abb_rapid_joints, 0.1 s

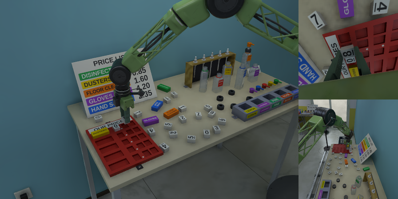R joints -5 57 76 0 47 -32, 1026 92 869, -1 0 -100, -60 80 0, 32. Torso joints 676. Base. Camera 787 985 1540, 12 -84 -52, -99 -13 -2
MoveAbsJ [-5.5,57.2,75.9,-0.1,47.5,-31.5], vmax, fine, tool0;
g_MoveTo 32.5;
Set_torso [675.5];
Set_base [0.0,0.0,0.0];

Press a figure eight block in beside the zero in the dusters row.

MoveAbsJ [-5.4,58.2,75.1,0.0,47.0,-31.5], vmax, fine, tool0;
g_MoveTo 0.0;
